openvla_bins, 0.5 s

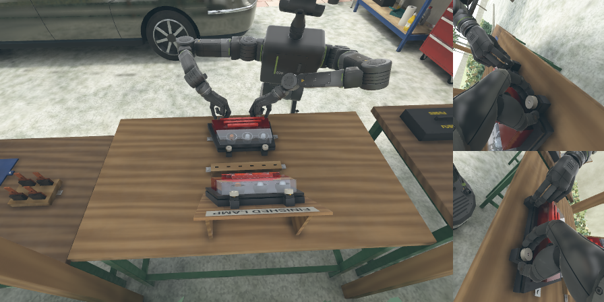R -31 -168 1085, 2 81 59, 99 7 -13, 31, tips 15 24 124, 24 69 125, 6 70 125, -10 40 64, -22 40 58. L 163 -166 1087, -9 82 57, 98 17 -10, 30, tips 15 -24 124, 23 -69 125, 6 -69 125, -10 -40 64, -22 -39 58. Base. Camera 783, -1 -63 -77

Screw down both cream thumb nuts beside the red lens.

129 131 126 128 61 46 80 128 128 128 128 128 128 128 128 128 128 128 130 128 128 129 143 126 129 121 111 111 80 128 128 128 128 128 128 128 128 128 128 128 130 128 128 128 128 128 128
